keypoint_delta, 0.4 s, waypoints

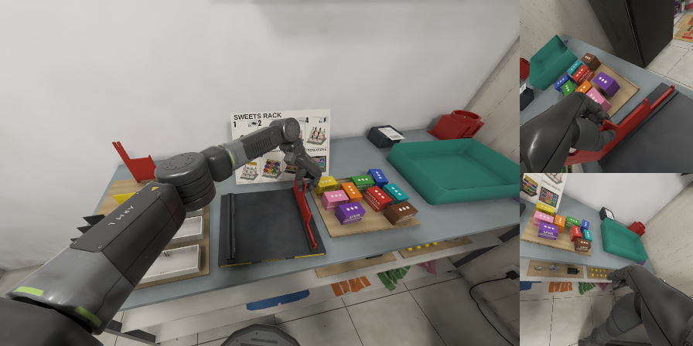R 488 321 37, 0 100 0, 38 0 92, 96, tips 15 -12 123, 21 106 124, 4 106 125, -13 107 122, -28 104 102. L 149 485 440, -11 99 -8, -99 -10 10, 0, tips 17 -39 125, 20 -55 124, 3 -52 121, -10 -41 66, -21 -40 59. Base. Camera 612, 0 68 73, 100 0 0

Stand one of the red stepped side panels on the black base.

R500500500t500500500i500500500m500500500r500500500l500500500 L500500500483498501517501498t498510498i498491500m499490500r500500500l500500500 B500500500
